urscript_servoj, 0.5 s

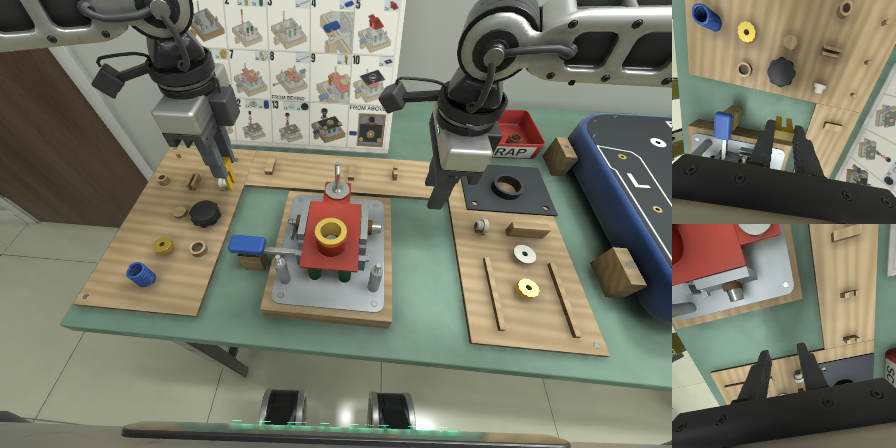R joints 98 40 -101 110 -87 82 -16, 407 -136 102, 0 0 -100, 100 -7 0, 34. L joints 100 45 -101 104 -84 84 -35, 437 181 121, -1 -1 -100, 100 -7 -1, 23. Torso joints 377. Base. Head 2 55. Camera 112 2 431, 57 2 -82, 3 -100 0
servoj([1.7017, 0.6895, -1.7680, 1.9248, -1.5181, 1.4316, -0.2818]) # right
rq_move(176) # right
servoj([1.7442, 0.7780, -1.7706, 1.8215, -1.4589, 1.4660, -0.6161]) # left
rq_move(202) # left
set_torso([0.377])
set_base([0.000, 0.000, 0.0000])
set_head([0.0281, 0.9600])

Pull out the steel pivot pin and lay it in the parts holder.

servoj([1.6581, 0.4698, -1.7687, 1.9695, -1.5585, 1.3943, -0.0120]) # right
servoj([1.6714, 0.8657, -1.8271, 1.5180, -1.4913, 1.3980, -1.0049]) # left
rq_move(254) # left
set_head([0.0302, 0.9584])
